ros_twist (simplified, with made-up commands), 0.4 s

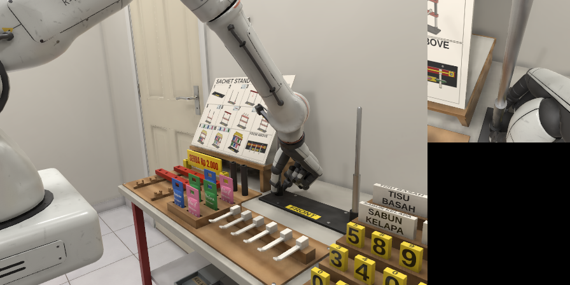R 748 78 27, -14 45 -88, 97 -11 -21, 6, tips 16 49 175, 25 88 178, 9 64 90, -14 60 79, -31 59 72. Base. Camera 89 -515 376, 57 79 -22, 80 -60 -7

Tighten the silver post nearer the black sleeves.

twist: {linear: {x: -0.004, y: -0.002, z: 0.001}, angular: {x: 0.01, y: 0.00, z: -0.45}}
gripper: {position: 0.000}
thumb: {thumb_x: 0.007, thumb_y: 0.001, thumb_z: 0.001}
index: {index_x: 0.000, index_y: 0.000, index_z: 0.000}
middle: {middle_x: 0.000, middle_y: -0.001, middle_z: -0.002}
ring: {ring_x: 0.000, ring_y: 0.000, ring_z: 0.000}
little: {little_x: 0.000, little_y: 0.000, little_z: 0.000}
cmd_vel: {linear: {x: 0.000, y: 0.000}, angular: {z: 0.000}}
